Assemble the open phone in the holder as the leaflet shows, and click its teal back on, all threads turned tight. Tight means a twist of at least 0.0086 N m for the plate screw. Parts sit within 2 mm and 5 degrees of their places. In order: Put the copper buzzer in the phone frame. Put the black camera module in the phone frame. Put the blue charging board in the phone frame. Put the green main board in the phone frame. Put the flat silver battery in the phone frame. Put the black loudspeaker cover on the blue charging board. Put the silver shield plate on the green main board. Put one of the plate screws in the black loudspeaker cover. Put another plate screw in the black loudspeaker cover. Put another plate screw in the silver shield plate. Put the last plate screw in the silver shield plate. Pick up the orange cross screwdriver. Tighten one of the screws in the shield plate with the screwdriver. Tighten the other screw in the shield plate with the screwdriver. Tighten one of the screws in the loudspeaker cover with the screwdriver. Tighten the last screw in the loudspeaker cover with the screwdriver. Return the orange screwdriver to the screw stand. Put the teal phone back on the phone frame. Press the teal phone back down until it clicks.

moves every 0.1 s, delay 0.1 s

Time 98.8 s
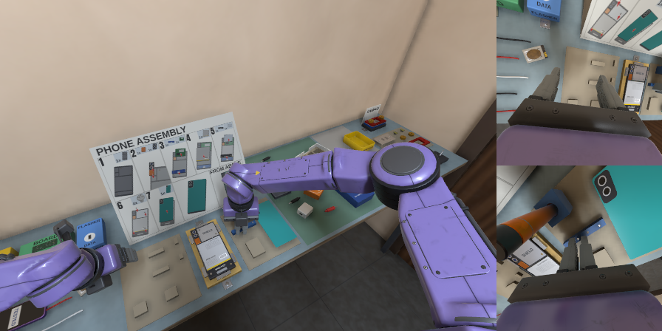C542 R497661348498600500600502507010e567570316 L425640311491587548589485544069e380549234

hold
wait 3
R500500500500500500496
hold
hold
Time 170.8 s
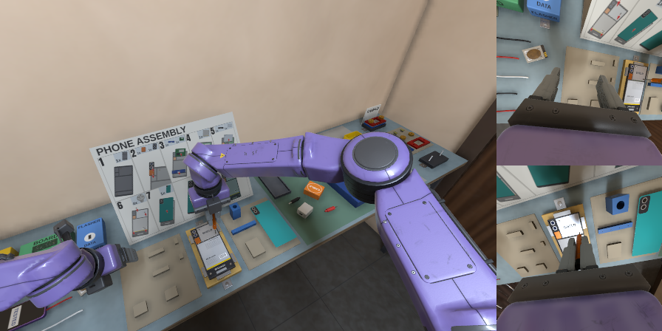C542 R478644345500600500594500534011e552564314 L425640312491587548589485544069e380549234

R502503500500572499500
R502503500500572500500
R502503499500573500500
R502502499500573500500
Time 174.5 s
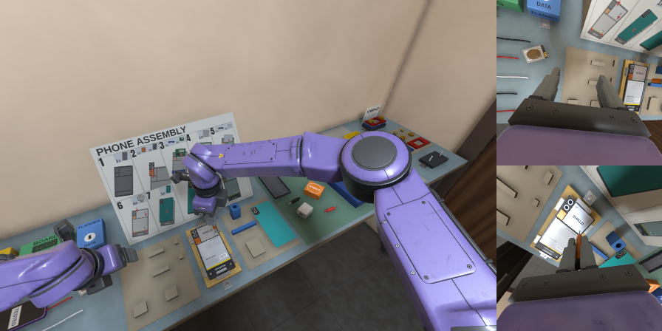C542 R478644345500600500507500600011e552564314 L426640312491587548589485544069e380549234

R501500499500429500500
R501500499500429500500
R501500499500429500500
R501499499500429500500
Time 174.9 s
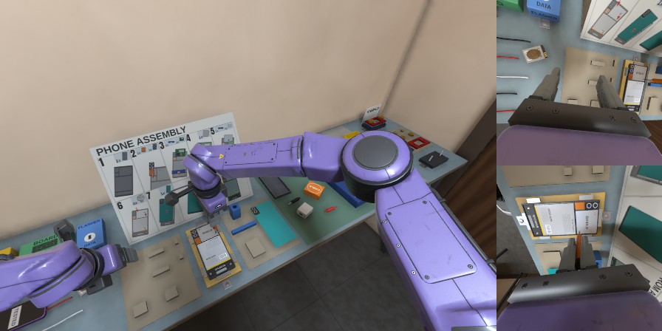C542 R478644344500600500433500574011e552563314 L426640311491587548589485544069e380549234

R502499499500429500500
R502500499500429500500
R502500500500429500500
R501500500500433500500
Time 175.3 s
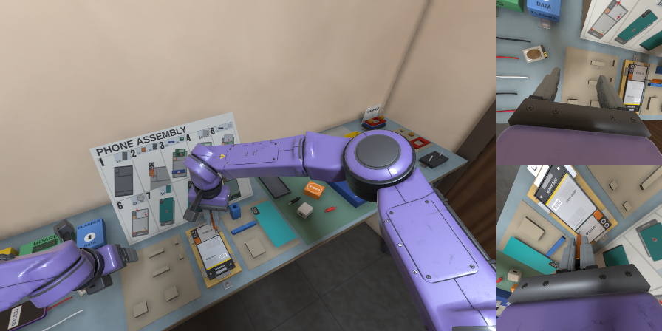C542 R478644344500600500400500502011e553563314 L426640312491587548589485544069e380549234

R501502500500451499500
R500503500500477499500
R500503500500512500500
R499502500500541500500
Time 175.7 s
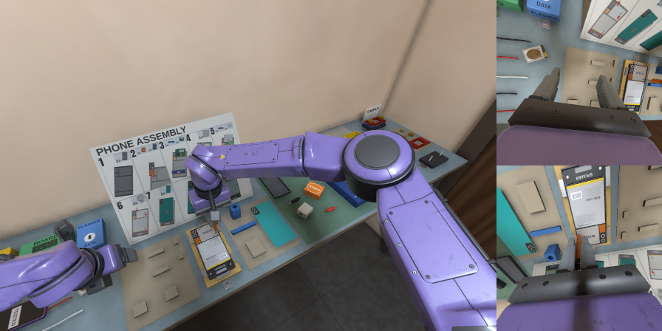C542 R479644344500600500411500454011e553563314 L425640312491587548589485544069e380549234

R499502500500560500500e498499499
R499502500500569500500
R499502500500572500500
R499502501500572500500
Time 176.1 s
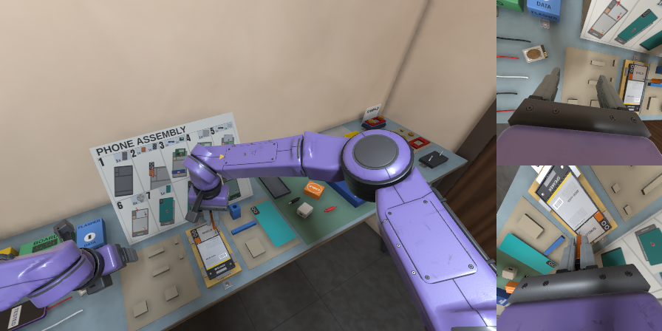C542 R478644344500600500401500516011e552563314 L425640312491587548589485544069e380549234

R499502501500572500500
R499502501500572500500
R500502501500572500500
R500502502500572500500
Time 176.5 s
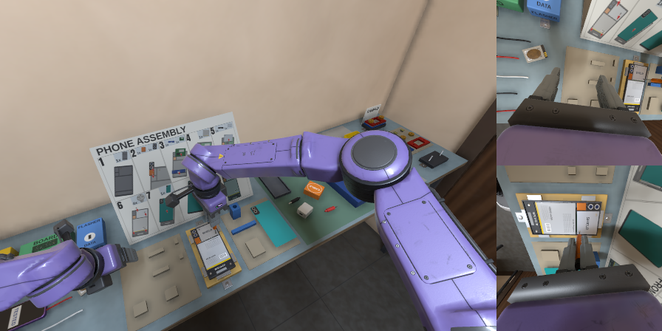C542 R478644345500600500444500583011e551563314 L426640312491587548589485544069e380549234

R500502502500572500500
R501502502500573500500
R501502501500573500500
R501502501500573500500
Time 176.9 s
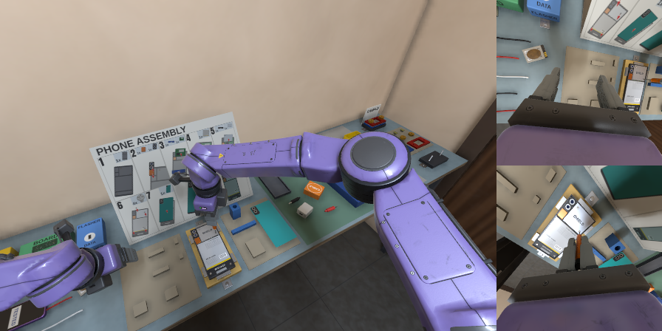C542 R478644345500600500521500598011e551564314 L425640312491587548589485544069e380549234

R501502501500572500500
R502502501500572500500e500499500
R502502501500572500500
R502502500500572500500
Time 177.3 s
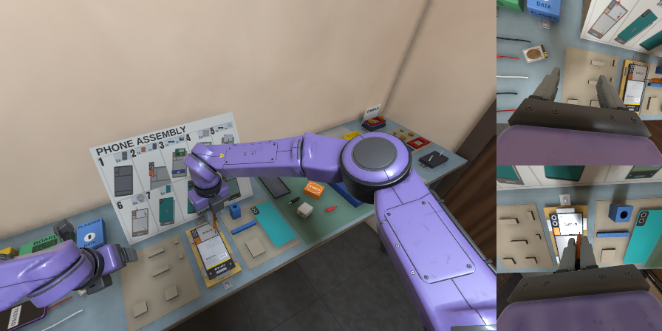C542 R478644346500600500585500552011e552564314 L425640312491587548589485544069e380549234

R502502500500572499500
R502502500500572500500
R502502500500572500500
R502502499500572500500
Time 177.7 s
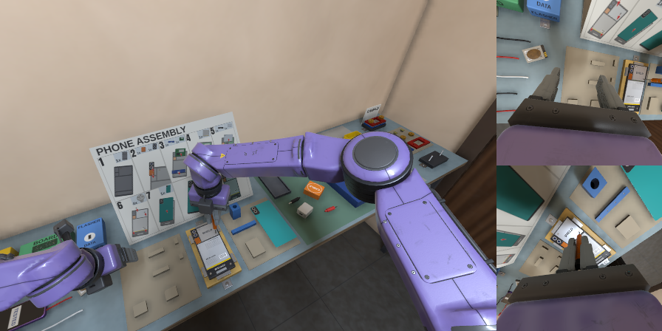C542 R478644346500600500597500474011e552564314 L426640312491587548589485544069e380549234

R502502499500572500500
R501502499500573500500
R501502499499573500500
R501502499499572500500
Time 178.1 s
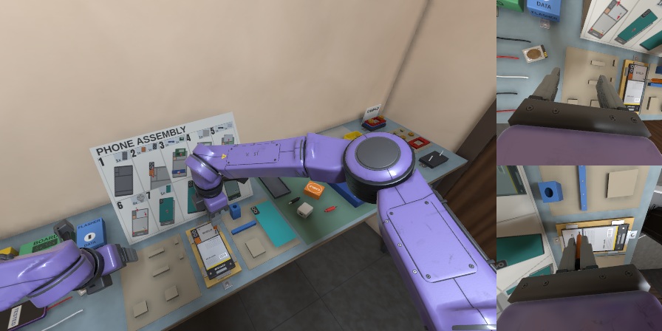C542 R479644345500600500538500408011e553565315 L425640312491587548589485544069e380549234

R500502499500572500500e500500500
R500502498500568500500
R500501499500550500500
hold
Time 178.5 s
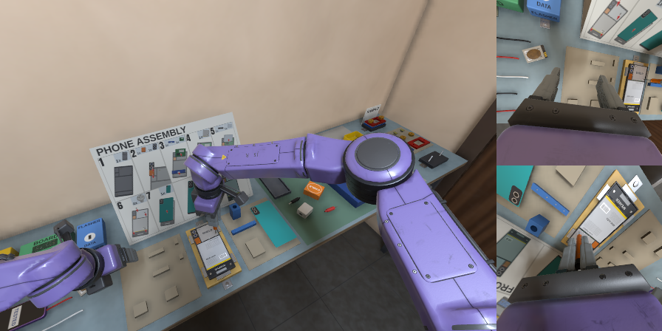C542 R479645345500600500471500404011e553565315 L425640312491587548589485544069e380549234

hold
hold
hold
R500501500500501500500
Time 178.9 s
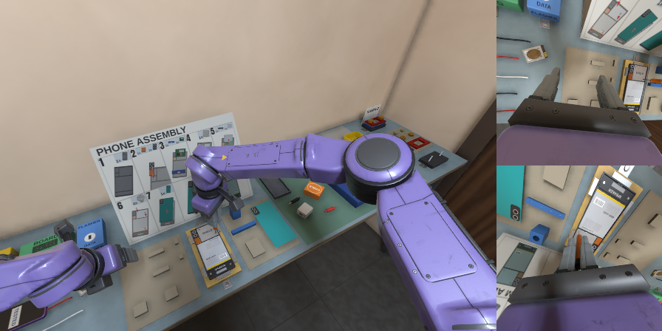C542 R479645345500600500456500410011e553565315 L425640312491587548589485544069e380549234

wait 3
R500501500500495500500
R500501500500490500500
R499496500500490500500
R497491501500492500500
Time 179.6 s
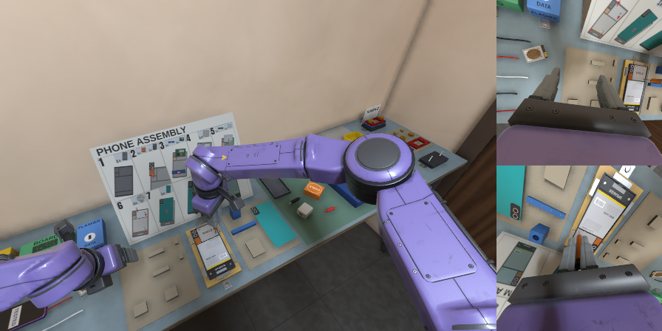C542 R479645345500600500460500408011e553565315 L425640312491587548589485544069e380549234

R495489502500488500500
R493491502500480500500
R492495501500469500500
R493498501500460500500
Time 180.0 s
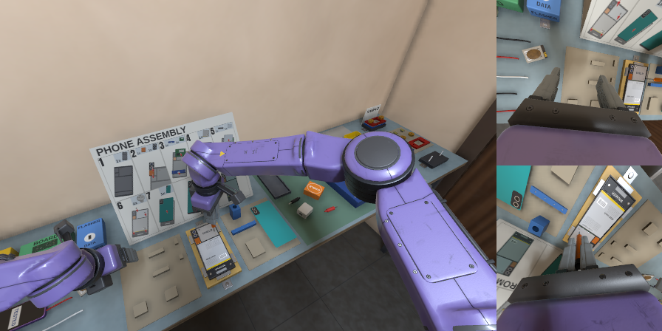C542 R478642345500600500474500404011e552564314 L425640312491587548589485544069e380549234

R493499502500453500500
R494499502500450500500
R494499502500448500500
R495499502500448500500
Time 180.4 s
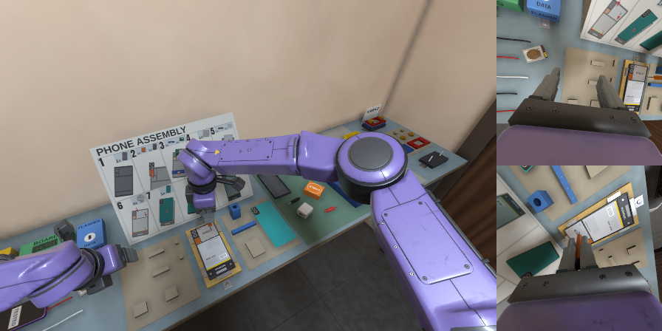C542 R475641345500600500523500403011e550564314 L425640311491587548589485544069e380549234

R495500501500448500500
R495500501501448500500
R495500501501448500500
R495499501500448500500
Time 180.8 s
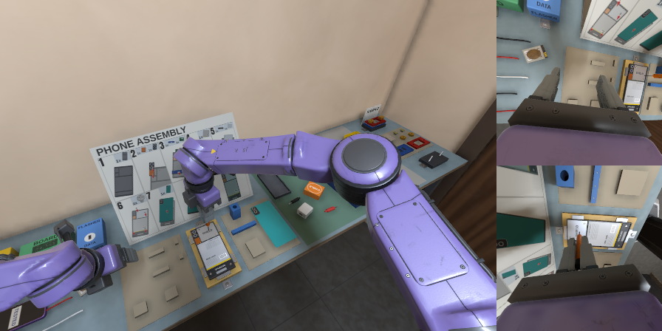C542 R473641346500600500573500432011e548564313 L426640311491587548589485544069e380549234

R495499502500448500500
R494499502500448500500
R494499502500448500500
R494499501500448500500
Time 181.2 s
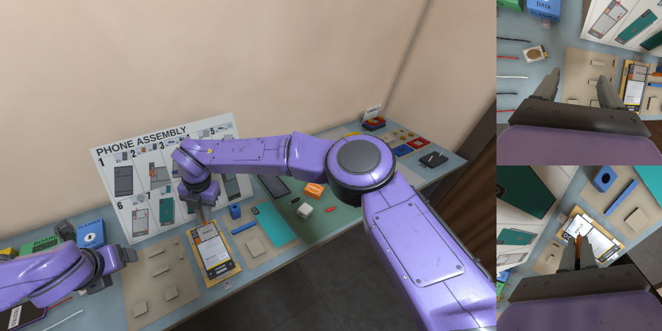C542 R472641347500600500599500485011e546565313 L426640312491587548589485544069e380549234

R495499501500448500500
R495500501500448500500
R494500502500449500500
R493500502500451500500
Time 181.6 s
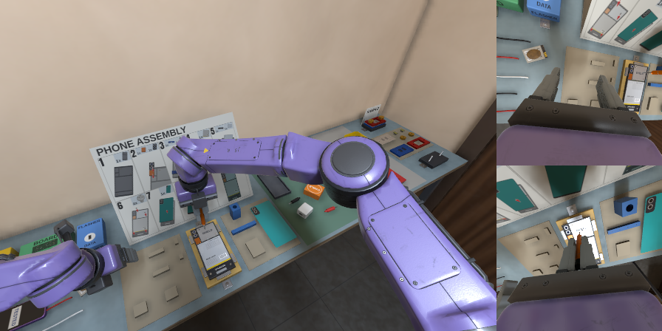C542 R470641347500600500590500543011e543565313 L426640312491587548589485544069e380549234

R492500502500458500500
R492501502500467500500
R491503502500479500500
R491505503
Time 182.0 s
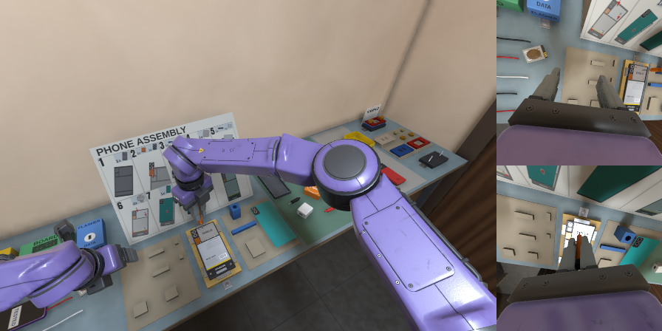C542 R467641348500600500558500581011e540566312 L426640311491587548589485544069e380549234

R493505501
R496503501
hold
hold
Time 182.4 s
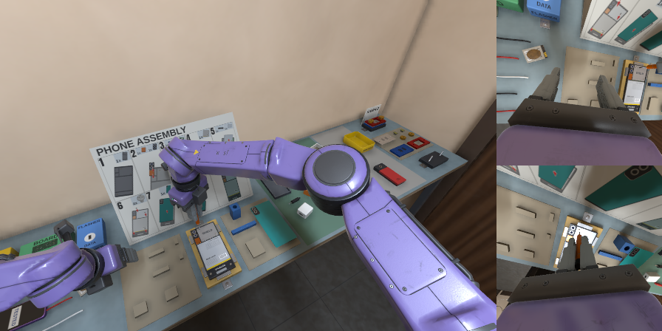C542 R465642348501600500551500586011e538568311 L426640311491587548589485544069e380549234

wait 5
R500504500
R500508500500503500500
R500508500500522500500
R501505501500543500500
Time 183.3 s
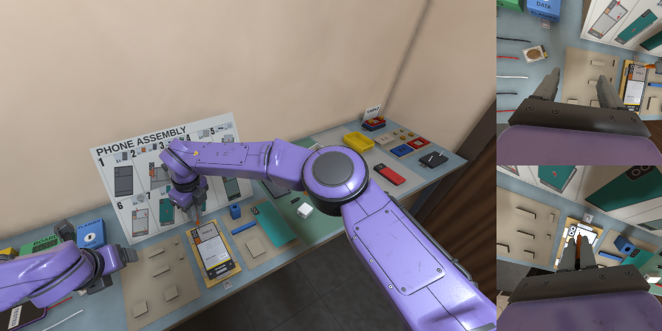C542 R465643348500600500551500586011e537569311 L425640312491587548589485544069e380549234

R501503501500559500500
R502503501500566500500
R502503501500569500500
R502503500500570500500e501498500
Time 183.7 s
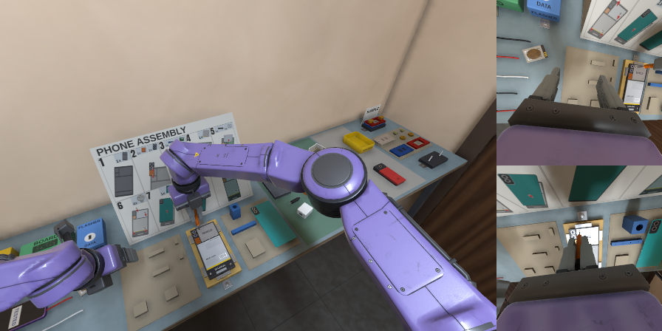C542 R465644349500600500589500546011e537570312 L425640312491587548589485544069e380549234

R502503500500570500500
R502503500500570500500
R502503499500570500500
R501503499500570500500
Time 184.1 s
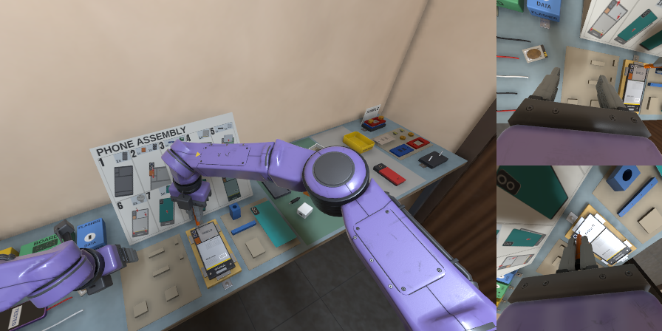C542 R465644349500600500595500469011e538569312 L425640312491587548589485544069e380549234

R501503499500570500500
R501503499499569500500
R501503499499569500500
R500503498499570500500
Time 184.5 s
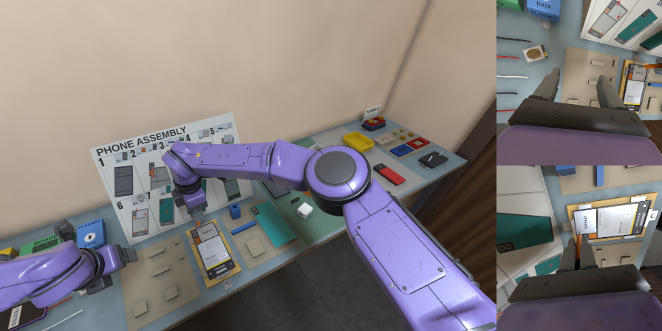C542 R466644348500600500545500411011e538569312 L425640312491587548589485544069e380549234

R500503498500570500500
R500503498500566500500
R500503499500548500500
hold
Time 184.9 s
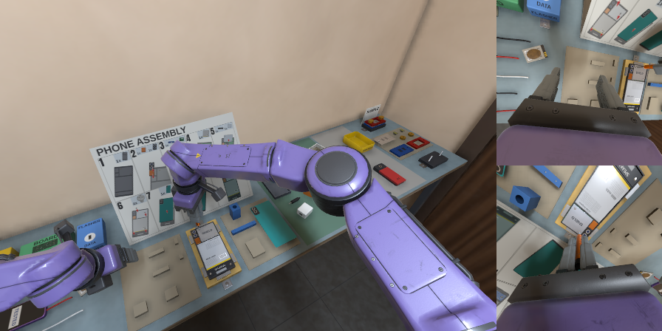C542 R466644348500600501469501405011e539569312 L425640312491587548589485544069e380549234

hold
hold
hold
hold
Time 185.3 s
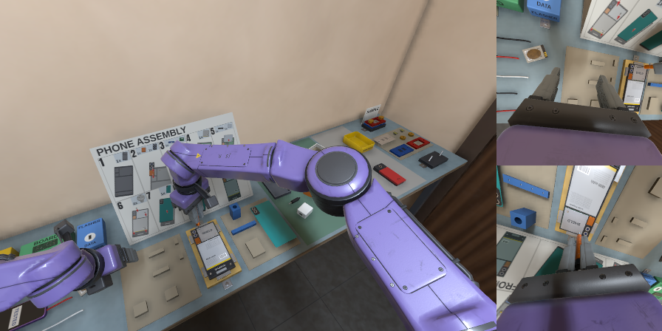C542 R466644348500600500448501415011e539569312 L425640312491587548589485544069e380549234

R500500500
R500499500500497500500
R501498500500478500500
R501498501500456500500
R501498501499439500500
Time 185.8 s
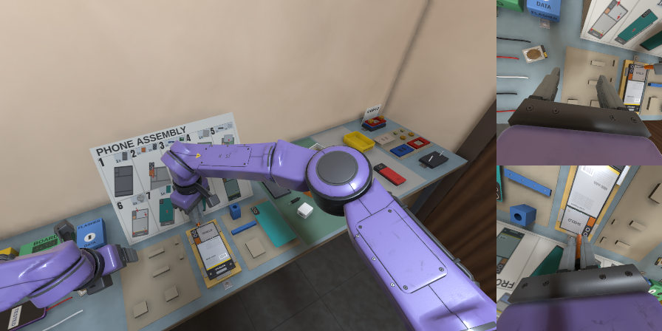C542 R466644347500600500459500409011e539569312 L426640311491587548589485544069e380549234

R500499502499432500500
R500500502500430500500
R499501502500430500500
R499500501500429500500
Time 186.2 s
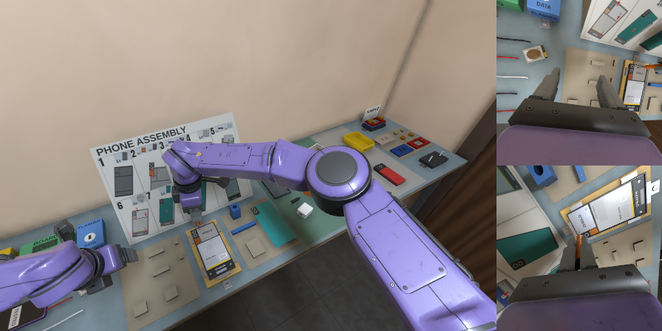C542 R466644348500600500533500406011e539569312 L426640311491587548589485544069e380549234

R499500501500429500500
R499500501500429500500
R499500501500429500500
R499500500500429500500
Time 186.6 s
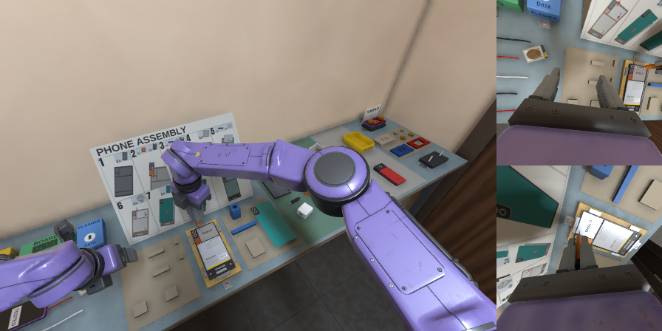C542 R465644349500600500591500459011e538569312 L426640312491587548589485544069e380549234

R499500500500429500500
R498500500500429500500
R498499499500429500500
R499500499500429500500
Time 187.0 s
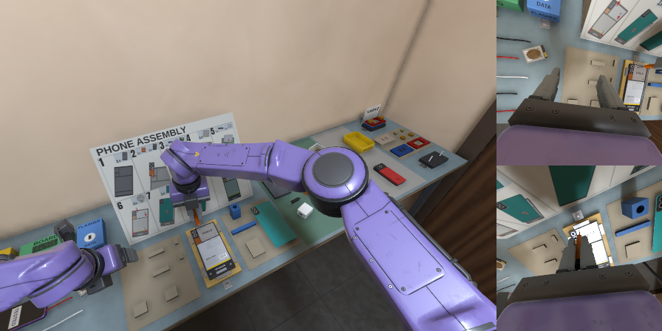C542 R465644349500600500593500538011e538569311 L426640312491587548589485544069e380549234

R499500499500429500500
R499500499500429500500
R499500498500429500500
R500500498500429500500
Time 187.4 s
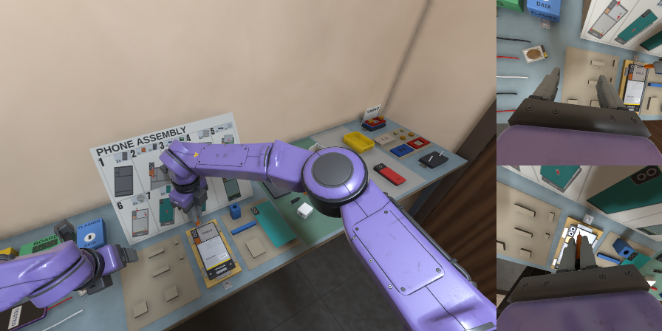C542 R464644348500600500527500596011e537569311 L425640311491587548589485544069e380549234

R500499498499429500500
R501499499499429500500
R501500499499429500500
R501500499500429500500
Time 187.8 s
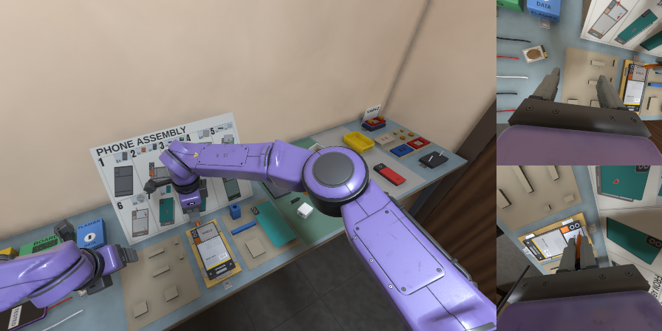C542 R465644348500600500458500591011e538569311 L426640312491587548589485544069e380549234

R501500499500429500500
R502500499500429500500
R502500499500429500500
R502500499500429500500
